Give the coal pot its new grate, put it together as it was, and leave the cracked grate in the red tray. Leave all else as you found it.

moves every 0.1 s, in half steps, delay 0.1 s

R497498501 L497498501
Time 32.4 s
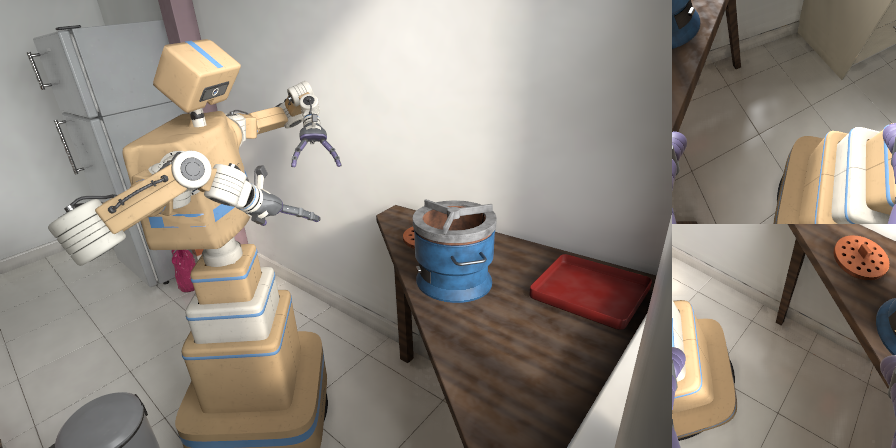C526 R456608483535567566592487464126t500426646i500574647e379573417 L470607587504563423403484482126t500575646i500426647e443583685

R497494501 L497496501
R497488501e503490499 L497488501e502494497
R499480502e502478501 L499480502e501488494
R499472502e500468500 L499472502e502478497
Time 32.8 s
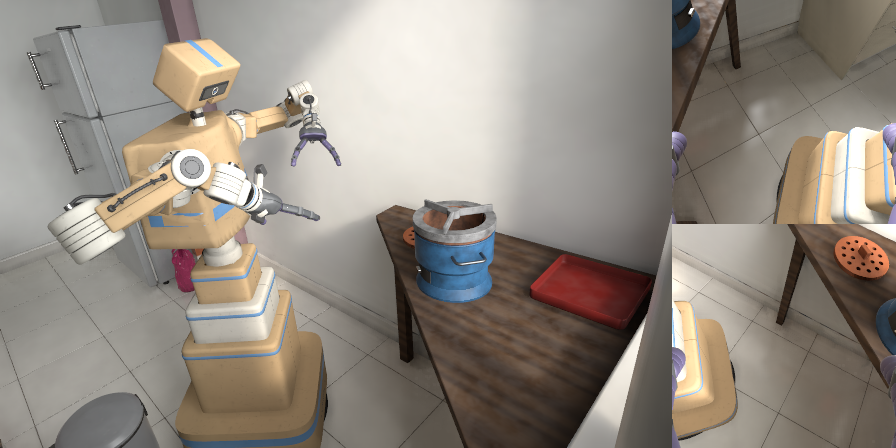C526 R456606483535566566592487464126t500426646i500574647e379573417 L470605587504563423403484482126t500575646i500426647e443583685

R497466501e503468499 L497466501e502474497
R497456501e503464499 L497456501e501464494
R497448501e505458499 L497448501e500458496
R496448502e505456499 L496448502e500456496
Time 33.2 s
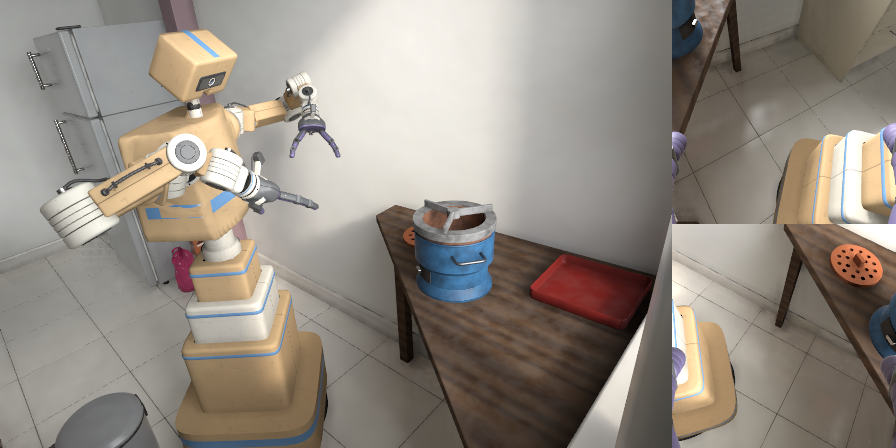C526 R456598483535567566592487464126t500426646i500574647e379563417 L470596587504563423403484482126t500575646i500426647e444575684

R499448502e504452500 L497448501e500456496
R499456502e504460500 L499456502e500460496
R497462501e503468499 L499462502e500466496
R497464501e503468499 L497466501e499470497
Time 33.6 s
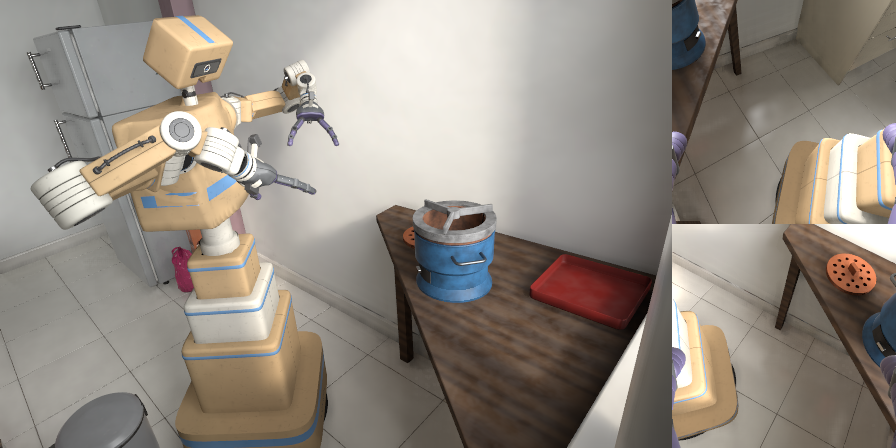C526 R456589483535567566592487464126t500426646i500574647e379556417 L470588587504563423403483482126t500575646i500426647e444568684

R497462501e503464499 L497462501e499466497
R499460502e505464499 L497460501e499464497
R498458503e505462499 L499458502e499462497
R496460502e503460499 L499460502e499464497
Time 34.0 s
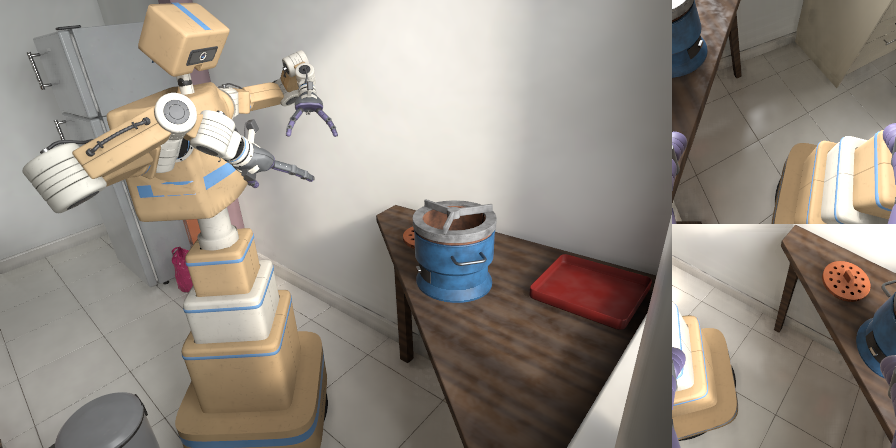C526 R456582483535567566592487464126t500426646i500574647e379548417 L470581587504563423403484482126t500575646i500426647e443561683

R497456501e503458499 L497456501e499460497
R497456501e503460499 L496456502e499460497
R497456501e504462500 L496456502e501460498
R497460501e503464499 L499460502e501464498
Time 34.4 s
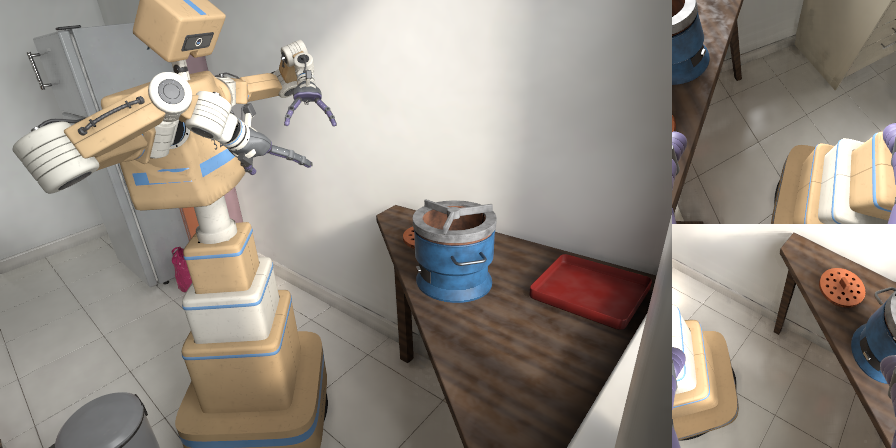C526 R456573483535567566592487464126t500426646i500574647e379540417 L470572587504563423403483482126t500575646i500426647e443553683

R499464502e503466499 L497464501e499466497
R499466502e505470499 L497468501e501470498
R496466502e503468499 L497466501e499470497
R496458502e503464499 L499460502e500462496
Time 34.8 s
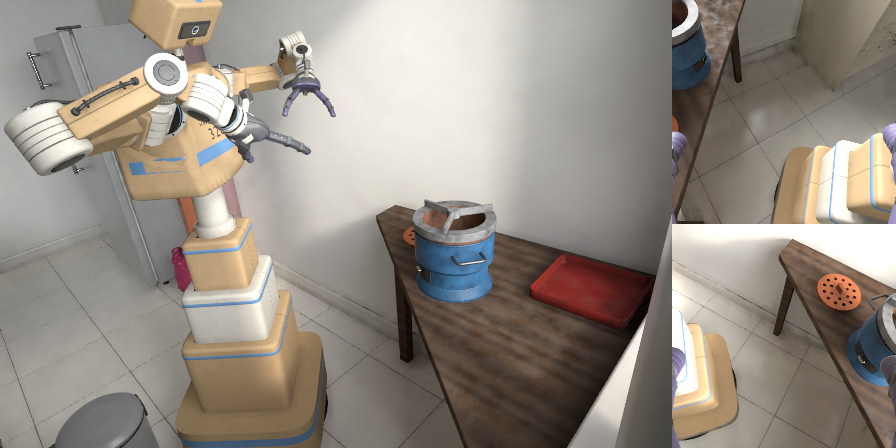C526 R456565483535567566592487464126t500426646i500574647e379530417 L470564587504563423403483482126t500575646i500426647e443544683

R497456501e503460499 L499456502e501460498
R497460501e504464500 L496460502e501464498
R497464501e505468499 L496462502e501468498
R498458503e504462498 L497458501e501462498
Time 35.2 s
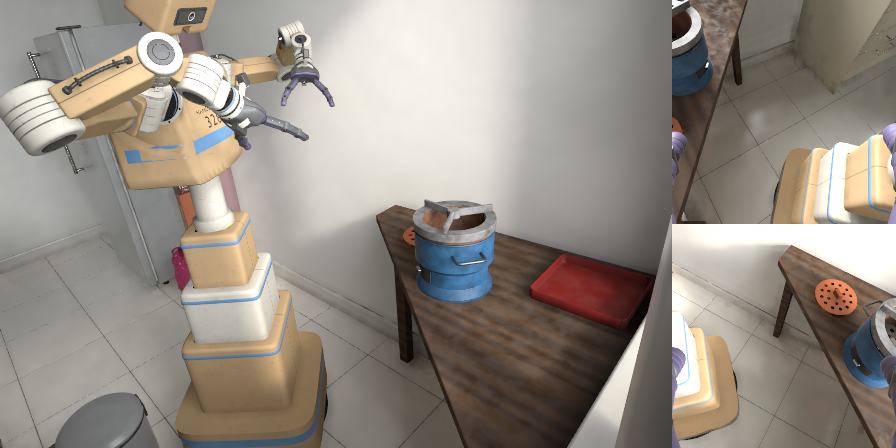C526 R456558483535567566592487464126t500426646i500574647e379524417 L470557587504563423403484482126t500575646i500426647e443538683

R496458502e503458499 L497458501e501460498
R497454501e503458499 L497456501e501458498
R497456501e504462500 L497458501e501462498
R497462501e503464499 L499462502e501466498
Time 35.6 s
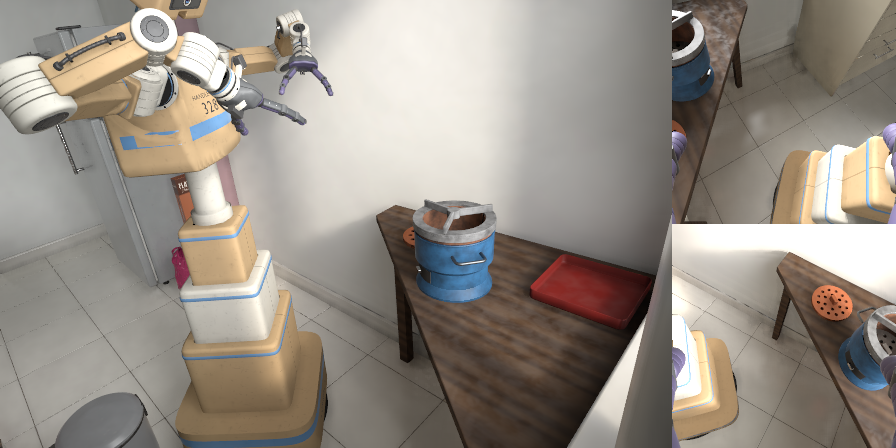C526 R456549483535567566592487464126t500426646i500574647e379515417 L470549587504563423403484482126t500575646i500426647e443530683

R496464502e503466499 L499464502e501468498
R496460502e504464500 L498460503e501464498
R498458503e504462500 L496458502e499462497
R497462501e504462500 L497462501e501464498
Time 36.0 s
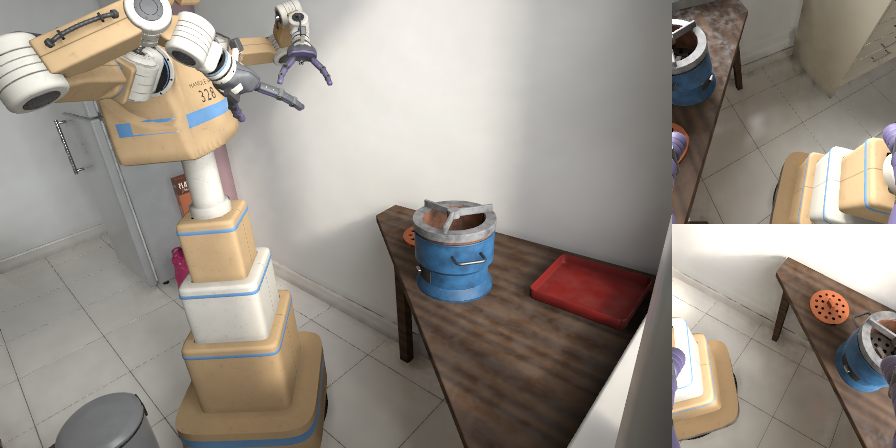C526 R456542483535567566592487464126t500426646i500574647e379507417 L470541587504563423403483482126t500575646i500426647e443522682

R497460501e503460499 L497460501e501462498
R497458501e502456501 L497460501e501462498
R496464502e500458500 L496464502e500466500
R496474502e500466500 L498474503e500476500
